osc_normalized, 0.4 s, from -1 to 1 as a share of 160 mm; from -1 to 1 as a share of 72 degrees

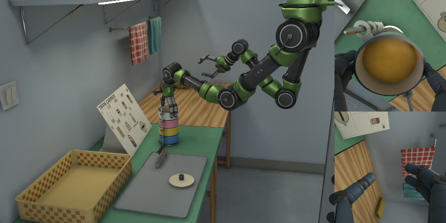R 598 -222 361, 97 0 -23, 23 0 97, 49, tips 0 -34 145, 12 33 146, -12 33 146. L 707 7 175, 0 -1 -100, 77 -63 0, 107, tips 0 61 146, 12 -63 147, -12 -63 147. Base. Camera -44 1571 787, 41 -85 -33, -91 -42 -4

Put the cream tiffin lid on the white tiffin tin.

[0.000, 0.000, 0.000, 0.000, 0.000, 0.000, 0.21, 0.000, 0.000, 0.000, 0.000, 0.000, 0.000, 0.000, 0.000, 0.000, 0.000, 0.009, 0.000, 0.000, 0.000, 0.000, -0.94, 0.000, 0.018, 0.000, 0.000, -0.011, 0.000, 0.000, -0.011, 0.000, 0.000, 0.000, 0.000]
